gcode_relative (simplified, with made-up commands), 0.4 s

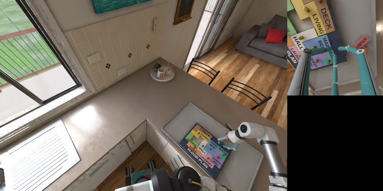R 168 -655 67, -1 -2 -100, -31 -95 2, 24, tips 0 -18 199, 16 9 200, -16 9 199. Base. Camera 81 -26 960, 59 -12 -80, -20 -98 -1

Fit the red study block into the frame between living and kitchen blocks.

G91 G1 X13.4 Y-83.9 Z-1.9 A0.8 B0.0 C-1.8 S24.7
